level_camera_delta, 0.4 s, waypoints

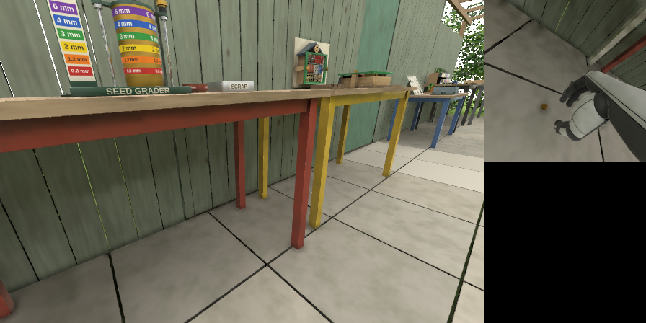R -984 676 -265, 0 100 0, -40 0 92, 50, tips 21 31 176, 34 102 178, 9 102 178, -14 57 94, -30 55 85. Base. Camera 807, -1 33 94, 100 2 0

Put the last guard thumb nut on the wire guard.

R500505509501501500501t500500500r500500499l500500500 B500500500
